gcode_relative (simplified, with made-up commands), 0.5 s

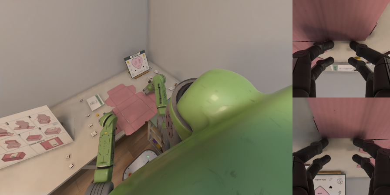R 523 -454 24, 48 0 -88, 1 100 0, 45, tips 19 -31 147, 18 30 147, -18 30 146, -18 -30 146. L 523 -30 26, 59 0 -80, 0 100 0, 27, tips 19 22 146, 18 -21 146, -18 -22 147, -18 22 147. Base. Head -41 54. Camera 85 -48 740, 44 -38 -81, -66 -75 0

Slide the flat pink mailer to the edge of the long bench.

T1 G91 G1 X1.4 Y11.8 Z46.0 A3.8 B4.3 C-5.1 S48.1
T1 M100 (thumb) -0.2 1.4 -0.1
T1 M100 (index) 0.0 -0.6 -0.9
T2 G91 G1 X-11.3 Y-9.3 Z46.7 A-5.5 B0.5 C5.2 S0.0
T2 M100 (thumb) -0.3 -14.5 -4.4
T2 M100 (index) 0.0 22.1 -7.7
T2 M100 (middle) 0.0 20.1 -7.7
T2 M100 (ring) 0.0 -21.3 -7.5
